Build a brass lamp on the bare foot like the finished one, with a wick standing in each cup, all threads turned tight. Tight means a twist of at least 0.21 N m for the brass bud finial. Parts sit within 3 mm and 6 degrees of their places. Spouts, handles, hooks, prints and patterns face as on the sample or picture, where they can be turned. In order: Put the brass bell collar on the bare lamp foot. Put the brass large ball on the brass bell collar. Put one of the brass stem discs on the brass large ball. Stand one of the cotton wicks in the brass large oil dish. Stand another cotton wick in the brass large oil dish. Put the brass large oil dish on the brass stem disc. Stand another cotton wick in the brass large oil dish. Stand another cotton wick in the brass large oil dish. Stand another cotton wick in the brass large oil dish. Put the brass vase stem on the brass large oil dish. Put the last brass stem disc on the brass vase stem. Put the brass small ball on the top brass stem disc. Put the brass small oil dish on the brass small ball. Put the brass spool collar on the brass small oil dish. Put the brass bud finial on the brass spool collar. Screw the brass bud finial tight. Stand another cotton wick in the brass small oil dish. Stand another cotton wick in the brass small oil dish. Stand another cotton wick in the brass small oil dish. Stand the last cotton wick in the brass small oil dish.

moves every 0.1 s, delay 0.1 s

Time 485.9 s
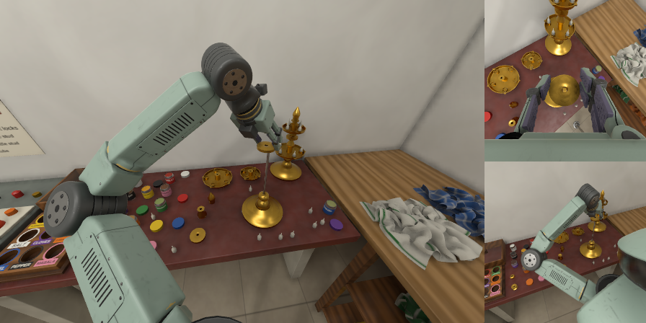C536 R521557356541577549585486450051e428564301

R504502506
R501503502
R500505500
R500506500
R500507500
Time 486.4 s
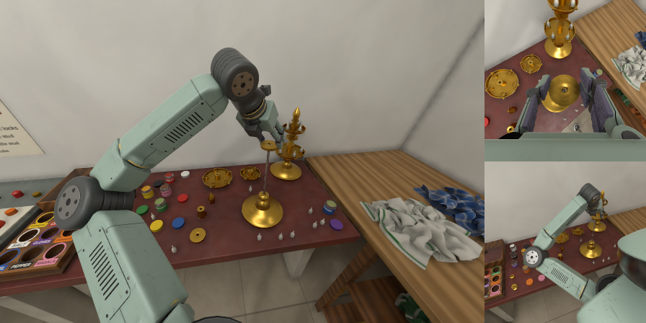C536 R524559360541577549585486450051e430565303

hold
hold
hold
R500512500e498511501
R500525500e497519501
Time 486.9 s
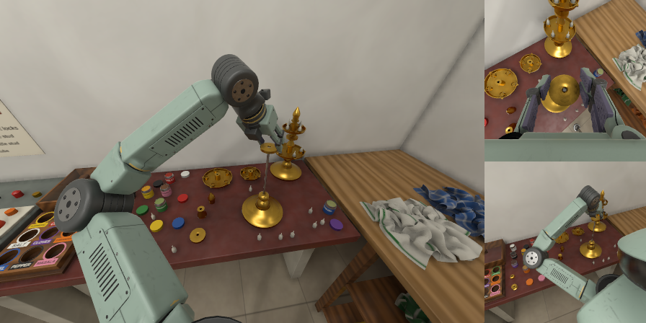C535 R524561360541577549585486450051e429566303

R500534500
R499538499
R499539499
R500540500
R500540500
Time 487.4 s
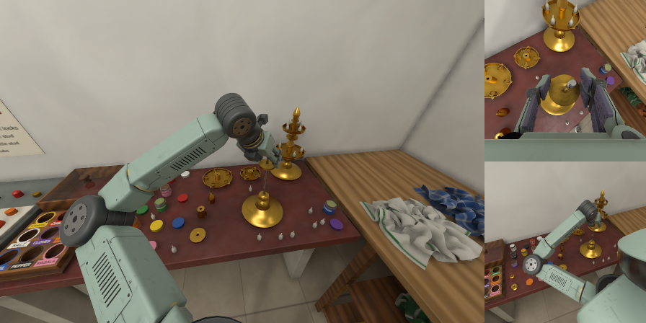C535 R524579360541577549585486450051e426578301

R500540499
R499540499
R499538499
R500531499e500523495
R500524500e500519496
